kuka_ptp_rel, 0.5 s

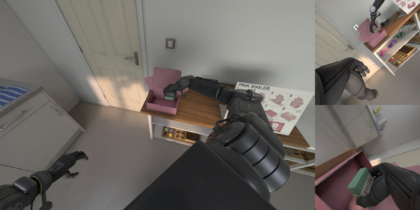R joints 20 72 -30 83 87 -39 -50, 523 -488 997, 21 -26 -94, 78 63 0, 60, tips 12 6 104, 18 78 105, 3 78 105, -11 78 102, -23 76 91. L joints 33 68 -57 131 59 -39 5, 399 143 1033, 10 -15 -98, -57 80 -18, 45, tips 12 -11 105, 18 -68 105, 3 -68 105, -11 -69 102, -23 -70 92. Torso joints 869. Base. Head -38 48. Camera 116 -50 1537, 53 -41 -74, -61 -79 0

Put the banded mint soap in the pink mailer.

R: PTP_REL {A1 0.39, A2 -0.74, A3 -0.02, A4 -0.69, A5 -0.62, A6 -0.21, A7 0.17}
R: GRIP(44.9)
L: PTP_REL {A1 0.04, A2 -0.06, A3 0.00, A4 -0.03, A5 0.02, A6 -0.06, A7 0.00}
L: GRIP(45.5)
